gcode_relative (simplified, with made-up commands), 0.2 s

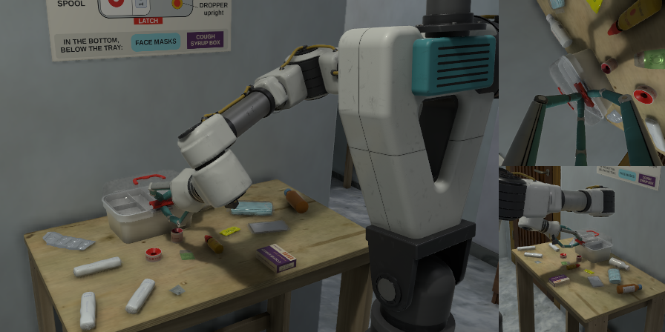R 547 158 101, 88 -1 -47, -22 87 -44, 6, tips 0 -7 199, 15 9 200, -4 0 198. Base. Camera -397 578 558, 78 -53 -35, -55 -83 3

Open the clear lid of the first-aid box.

G91 G1 X5.3 Y-0.1 Z9.8 A0.0 B-0.1 C0.3 S0.0
M100 (thumb) 0.0 -2.5 0.5
M100 (index) 2.1 1.4 0.1
M100 (middle) -3.2 2.2 1.2
